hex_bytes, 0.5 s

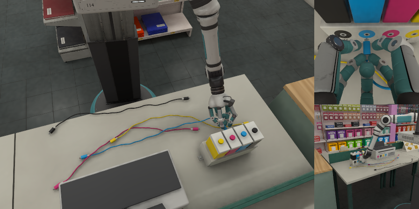R 340 834 419, 24 66 -72, -72 61 32, 24, tips 0 -29 146, 27 -9 146, 7 7 145, 13 -17 93, -8 -3 145. Camera 897, 3 85 53, 100 -4 0

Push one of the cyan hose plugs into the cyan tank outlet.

8217CD8927DF81181FF1A800800800800800800800800800800800800800800800
